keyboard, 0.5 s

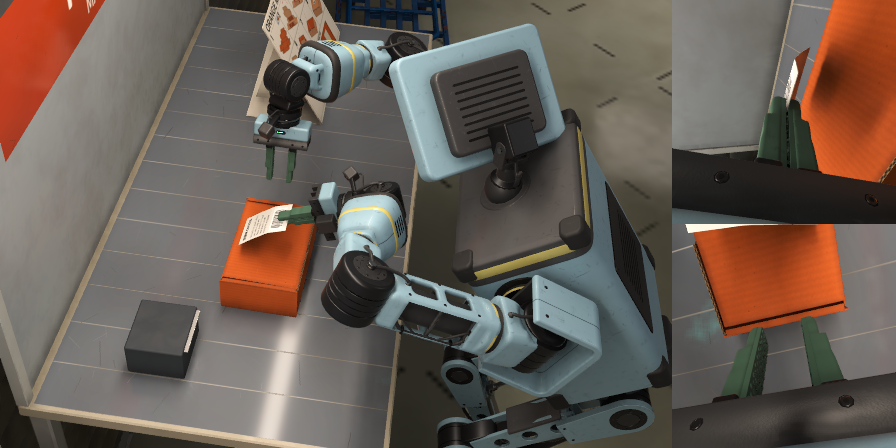R -46 1250 1399, -4 97 -25, -99 0 16, 30. L -29 1249 1270, -91 37 15, 37 93 -5, 0. Base. Camera 2213, 4 70 71, 100 -6 0

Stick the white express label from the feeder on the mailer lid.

R> a1 f1 s2 L> d4 f2 w7
